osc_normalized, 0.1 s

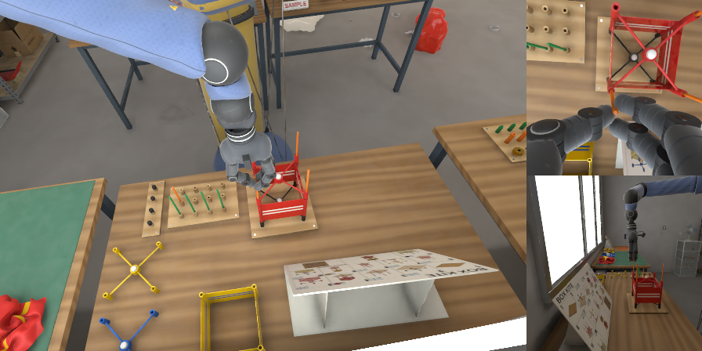R 721 -327 284, -2 8 -100, 42 91 7, 0, tips 0 -11 176, 15 9 179, -15 4 177. Base. Camera 1110 -499 869, -53 27 -80, 53 85 -7

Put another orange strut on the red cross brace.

[0.000, 0.000, 0.000, 0.000, 0.000, 0.000, 1.00, 0.000, -0.009, 0.001, 0.000, 0.008, 0.002, 0.000, 0.010, 0.001, 0.000, 0.000, 0.000]
